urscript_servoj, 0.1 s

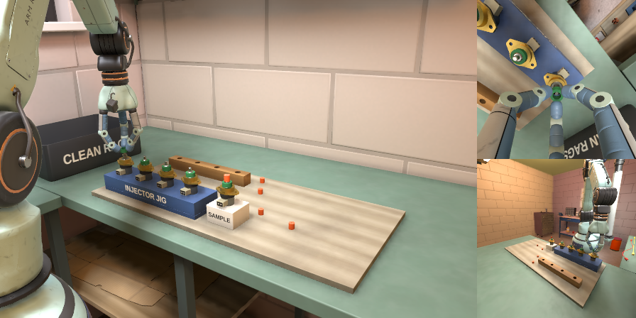R joints -49 18 109 -9 48 -67, 284 340 124, 0 0 -100, -52 85 0, 16, tips 0 -15 147, 14 8 147, -14 8 147. Torso joints 268. Base. Camera -40 -561 398, 57 76 -33, 79 -61 -2
servoj([-0.8638, 0.3108, 1.9084, -0.1490, 0.8394, -1.1610])
rq_move(227)
set_thumb([0.000, -0.015, 0.147])
set_index([0.014, 0.008, 0.147])
set_middle([-0.014, 0.008, 0.147])
set_torso([0.268])
set_base([0.000, 0.000, 0.0000])

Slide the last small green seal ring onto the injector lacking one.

servoj([-0.8605, 0.3200, 1.9179, -0.1516, 0.8195, -1.1602])
rq_move(254)
set_thumb([0.000, -0.012, 0.146])
set_index([0.010, 0.005, 0.145])
set_middle([-0.012, 0.006, 0.145])
